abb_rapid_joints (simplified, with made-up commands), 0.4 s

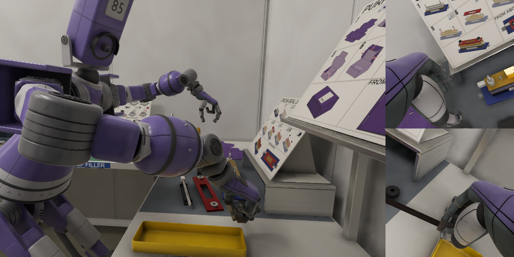R joints 113 53 -101 101 57 -44 60, 583 -176 60, -2 17 -98, 99 11 0, 9, tips 16 36 124, 25 60 125, 8 60 124, -10 43 55. L joints 125 79 -79 115 72 -79 46, 501 352 252, 0 0 -100, -98 -17 0, 40, tips 15 -19 125, 24 -74 125, 6 -75 125, -10 -40 66. Torso joints 394. Base. Camera 488 -745 382, -6 99 -16, 100 6 2
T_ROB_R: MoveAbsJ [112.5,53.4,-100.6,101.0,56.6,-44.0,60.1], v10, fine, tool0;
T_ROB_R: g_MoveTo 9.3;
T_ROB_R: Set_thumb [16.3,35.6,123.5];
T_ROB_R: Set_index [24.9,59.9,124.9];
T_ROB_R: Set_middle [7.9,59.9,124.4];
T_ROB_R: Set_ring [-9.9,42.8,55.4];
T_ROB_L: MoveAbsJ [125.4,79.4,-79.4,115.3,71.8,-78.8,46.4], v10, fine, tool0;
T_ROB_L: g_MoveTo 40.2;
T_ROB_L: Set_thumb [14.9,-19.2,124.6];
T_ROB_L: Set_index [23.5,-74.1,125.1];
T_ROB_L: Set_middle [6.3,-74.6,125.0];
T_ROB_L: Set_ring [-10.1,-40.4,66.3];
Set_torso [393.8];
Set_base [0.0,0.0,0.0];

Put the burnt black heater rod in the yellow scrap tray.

T_ROB_R: MoveAbsJ [113.4,55.0,-101.5,94.2,82.8,-36.0,22.1], v80, fine, tool0;
T_ROB_R: g_MoveTo 0.0;
T_ROB_R: Set_thumb [21.6,77.1,98.0];
T_ROB_R: Set_index [19.4,36.3,113.7];
T_ROB_R: Set_middle [4.8,38.2,111.6];
T_ROB_R: Set_ring [-9.9,42.4,55.6];
T_ROB_L: MoveAbsJ [125.4,79.3,-79.4,115.3,71.8,-78.8,46.4], v10, fine, tool0;
T_ROB_L: Set_thumb [15.0,-19.0,124.6];
T_ROB_L: Set_index [23.5,-73.3,125.2];
T_ROB_L: Set_middle [6.3,-74.1,125.1];
T_ROB_L: Set_ring [-10.1,-40.4,66.6];
Set_base [-0.2,-0.2,0.0];
